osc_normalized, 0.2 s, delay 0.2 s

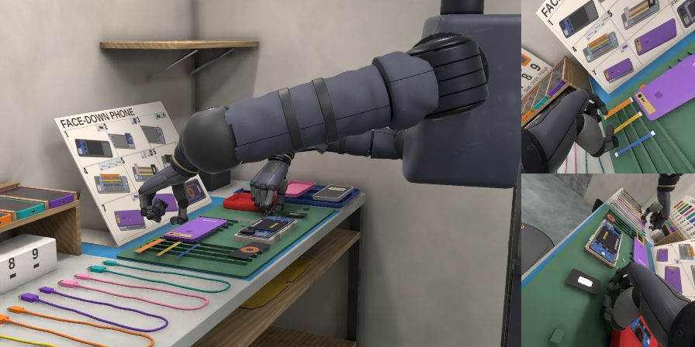R 463 -338 852, 1 2 -100, 22 98 2, 2, tips 18 34 106, 19 58 108, 7 44 72, -10 40 63, -21 39 57. L 595 9 914, 0 0 -100, -99 15 0, 11, tips 18 -28 106, 18 -65 107, 6 -43 74, -10 -40 66, -21 -39 59. Base. Camera 55 1215 1291, 27 -94 -20, -96 -27 0

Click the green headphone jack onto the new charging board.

[-0.001, 0.001, 0.023, 0.000, 0.000, 0.000, 1.00, -0.004, 0.003, -0.006, -0.003, -0.008, -0.009, 0.000, 0.000, -0.012, 0.000, 0.006, -0.004, -0.001, 0.007, -0.010, 0.000, 0.000, 0.000, 0.000, 0.000, 0.000, 0.77, 0.000, 0.000, 0.000, 0.000, 0.000, 0.000, 0.000, 0.000, 0.000, 0.000, 0.000, 0.000, 0.000, 0.000, 0.000, 0.000, 0.000, 0.000]
